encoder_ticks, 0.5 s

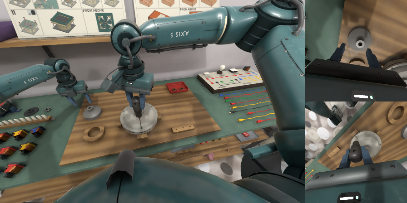R joints 114 20 -97 107 -68 85 113, 370 -19 252, -1 0 -100, 47 88 0, 31. L joints 87 37 -92 66 -91 86 -146, 583 274 120, 1 0 -100, 9 -100 0, 64. Torso joints 386. Base. Camera 109 -18 517, 70 -16 -70, -22 -98 0
3340,2275,946,3261,1275,3016,3330,31,3042,2470,1006,2796,1014,3025,385,64,386,0,0,2048

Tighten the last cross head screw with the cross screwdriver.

3266,2281,1025,3265,1221,3085,2617,22,3041,2470,1006,2796,1013,3023,385,64,387,0,0,2048
